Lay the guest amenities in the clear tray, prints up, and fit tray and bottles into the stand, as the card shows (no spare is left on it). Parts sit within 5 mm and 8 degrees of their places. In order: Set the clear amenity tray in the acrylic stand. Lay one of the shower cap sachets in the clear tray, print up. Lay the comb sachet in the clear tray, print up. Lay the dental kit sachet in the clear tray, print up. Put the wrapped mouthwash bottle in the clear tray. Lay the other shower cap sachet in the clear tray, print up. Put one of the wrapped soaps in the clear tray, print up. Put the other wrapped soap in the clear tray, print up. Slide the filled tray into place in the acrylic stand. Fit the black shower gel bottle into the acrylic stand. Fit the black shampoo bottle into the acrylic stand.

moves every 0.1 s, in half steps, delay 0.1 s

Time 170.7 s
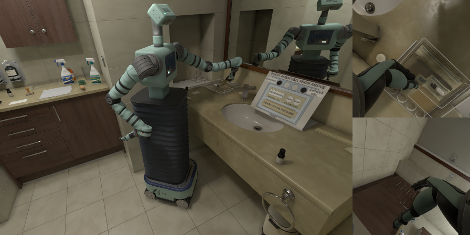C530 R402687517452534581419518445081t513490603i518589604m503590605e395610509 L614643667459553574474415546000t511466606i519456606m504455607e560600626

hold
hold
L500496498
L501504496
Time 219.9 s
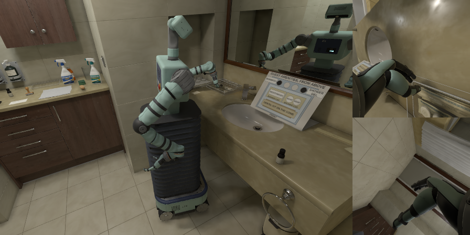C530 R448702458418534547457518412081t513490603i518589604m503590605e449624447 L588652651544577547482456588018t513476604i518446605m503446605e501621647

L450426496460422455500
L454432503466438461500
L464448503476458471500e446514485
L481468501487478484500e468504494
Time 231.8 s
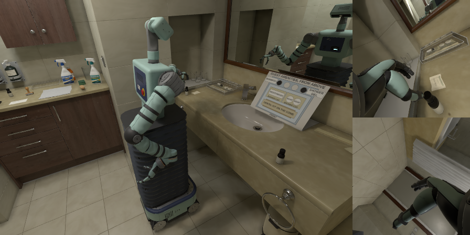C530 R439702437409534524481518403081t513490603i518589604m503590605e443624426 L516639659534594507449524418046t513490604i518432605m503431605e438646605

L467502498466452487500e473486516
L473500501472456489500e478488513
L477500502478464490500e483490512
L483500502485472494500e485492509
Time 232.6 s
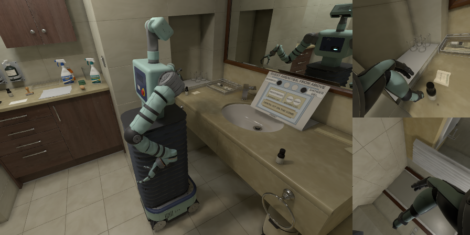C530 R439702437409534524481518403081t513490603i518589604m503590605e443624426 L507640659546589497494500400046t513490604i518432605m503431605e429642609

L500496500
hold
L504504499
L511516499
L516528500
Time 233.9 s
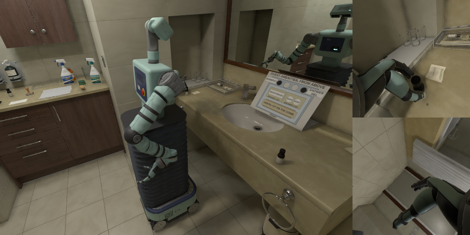C530 R439702437409534524481518403081t513490603i518589604m503590605e443624426 L516656658545589497494500400046t513490604i518432605m503431605e433645606

L504502499
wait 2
Lt500497500i500502500m500502500
Lt500495500i500505500m500505500
Lt500495500m500505500
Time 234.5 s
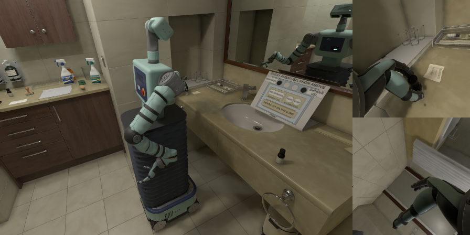C530 R439702437409534524481518403081t513490603i518589604m503590605e443624426 L517657658545589497494500400045t513490604i518432605m503431605e433645605

Lt500495500i500505500m500505500
Lt500496500i500505500m500505500
Lt500496500i500505500m500505500
Lt500496500i500505500m500505500
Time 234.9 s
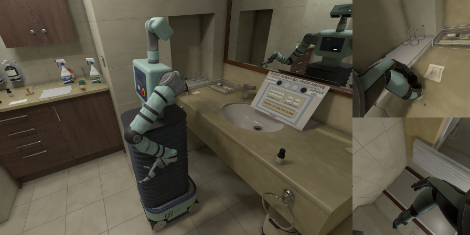C530 R439702437409534524481518403081t513490603i518589604m503590605e443624426 L517657658545589497494500400034t513484604i518438605m503438605e433645605

Lt500496500i500505500m500505500
Lt500496500i500505500m500505500
Lt500496500i500505500m500505500
Lt500496500i500505500m500505500
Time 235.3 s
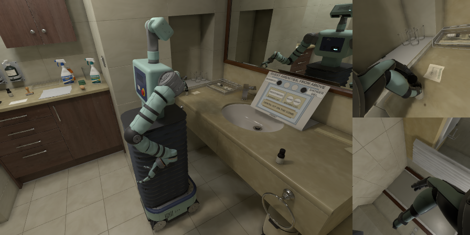C530 R439702437409534524481518403081t513490603i518589604m503590605e443624426 L517657658545589497494500400023t513480605i518444605m504444605e433645605

Lt500498500i500501500m500505500
Li500501500m500501500
Lt500492498i500505499m500502499
Lt501485496i500510497m500503498
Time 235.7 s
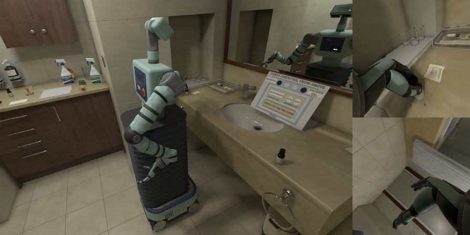C530 R439702437409534524481518403081t513490603i518589604m503590605e443624426 L517657658545589497494500400020t513479605i518446606m503447606e433645605

Lt501481494i499512496m500506497
hold
Li499512496m500508497
hold
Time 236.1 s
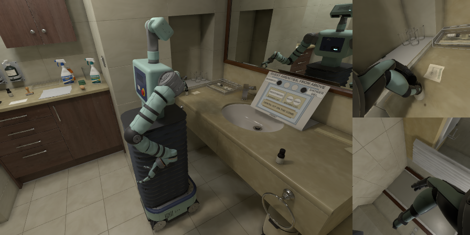C530 R439702437409534524481518403081t513490603i518589604m503590605e443624426 L517657658545589497494500400016t513476604i518448605m503447605e433645605

Lm501508497
hold
L500496500
L500486500
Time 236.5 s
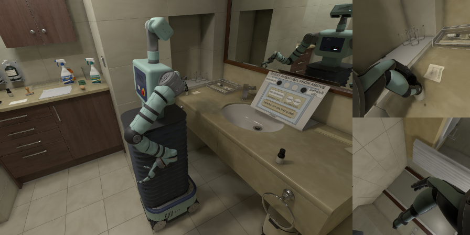C530 R439702437409534524481518403081t513490603i518589604m503590605e443624426 L517657658545589497494500400016t513476604i518448605m503447605e433645605

L502472499e504494509
L502460500500498500500
L500452506500496500500
L505454530500486500500
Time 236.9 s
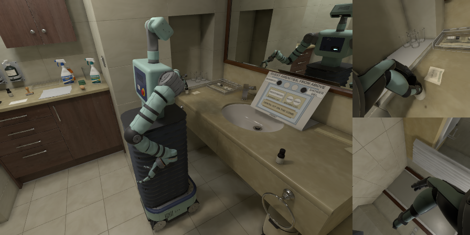C530 R439702437409534524481518403081t513490603i518589604m503590605e443624426 L517652659545589498495500400016t513476604i518448605m503447605e435644607

L506464557500474500500
L510474575500468500500
L510482583501464502500
L509484587502460500500e557472535
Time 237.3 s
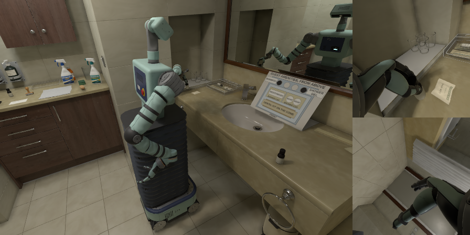C530 R439702437409534524481518403081t513490603i518589604m503590605e443624426 L518644670546589505511499401016t513476604i518448605m503447605e445642612

L510486585502460500500e555466536
L509488572502466500500
L507488555502474500500
L502490532502484500500
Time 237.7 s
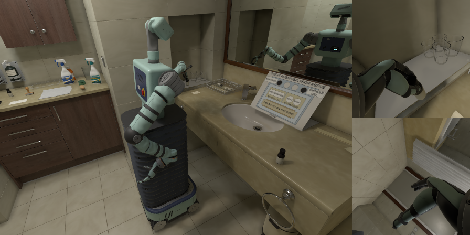C530 R439702437409534524481518403081t513490603i518589604m503590605e443624426 L521642689542589517538499408016t513476604i518448605m503447605e457635619

hold
hold
hold
hold
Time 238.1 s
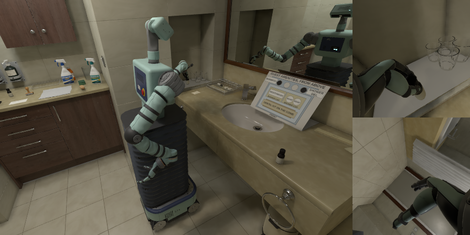C530 R439702437409534524481518403081t513490603i518589604m503590605e443624426 L521641693540589520545500411016t513476604i518448605m503447605e460633620

L500498498
B502502493
B506506481
B511511467
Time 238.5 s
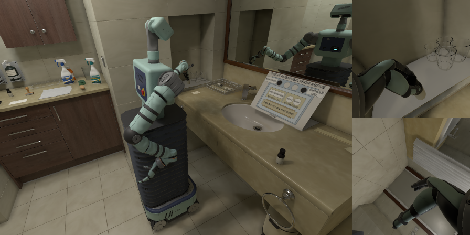C530 R438702438410534526480518404081t513490603i518589604m503590605e442624427 L524641692541589520543500410016t513476604i518448605m503447605e461633621

B515515454
B519518443
B522520436
B524522431
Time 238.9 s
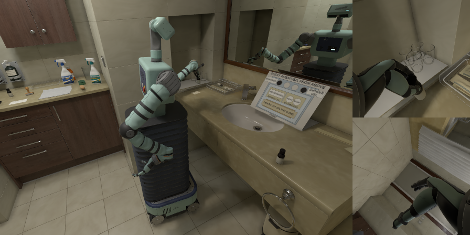C530 R431702452414534539465518408081t513490603i518589604m503590605e434624438 L554641690543589513529500404016t513476604i518448605m503447605e479633628

B524522429
B523521431
B522520435
B519518443
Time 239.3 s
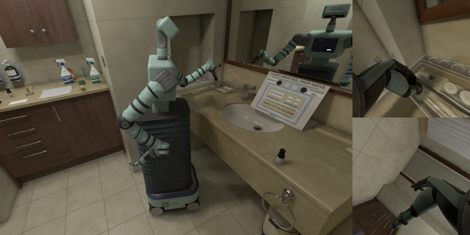C530 R424702473425534556446518417081t513490603i518589604m503590605e425624459 L596642679545589504508500400016t513476604i518448605m503447605e509633634

B516515454
B511511466
B506506480
hold
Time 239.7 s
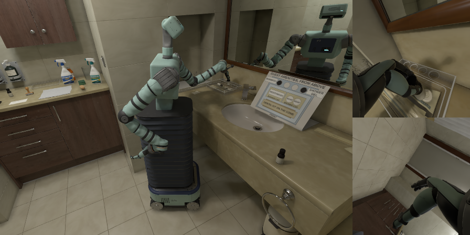C530 R423702486432534565436518425081t513490603i518589604m503590605e421624473 L620642669545589498495500400016t513476604i518448605m503447605e530633635

hold
hold
hold
Lt502483495
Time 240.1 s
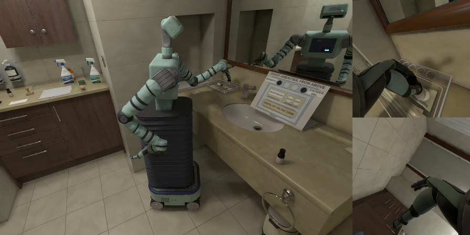C530 R422702486433534566436518425081t513490603i518589604m503590605e421624475 L620641667545589498495500400016t513476604i518448605m503447605e532633635

hold
hold
hold
L518494509
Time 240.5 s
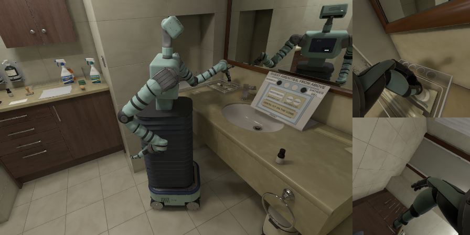C530 R423702486433534566436518425081t513490603i518589604m503590605e421624475 L621642668545589498495500400016t513476604i518448605m503447605e532633635

L544496523
L562496534
L573496539
L566494535
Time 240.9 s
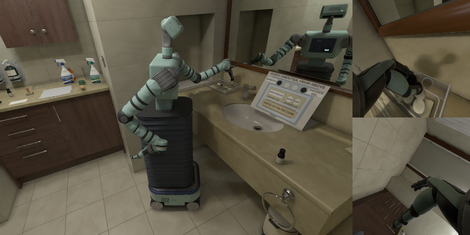C530 R423702486433534566436518425081t513490603i518589604m503590605e421624475 L631642674545589498495500400016t513476604i518448605m503448605e538627636

L549492527
L525492515
hold
L498494500500500498500
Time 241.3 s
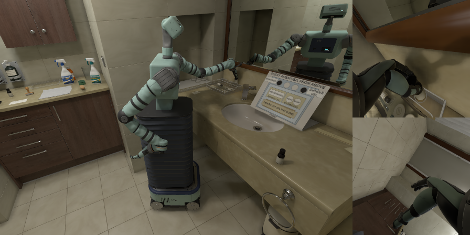C530 R423702486433534566436518425081t513490603i518589604m503590605e421624475 L640642679545589498495500400016t513476604i518448605m503448605e548615637

hold
hold
L500502500501500504500
L501508502501500511500
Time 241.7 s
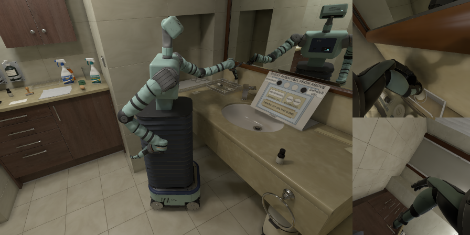C530 R423702486433534566436518425081t513490603i518589604m503590605e421624475 L640642679545589498495500400016t513476604i518448605m503448605e548616637

L500508502
L498506500
L498506500
L498508500
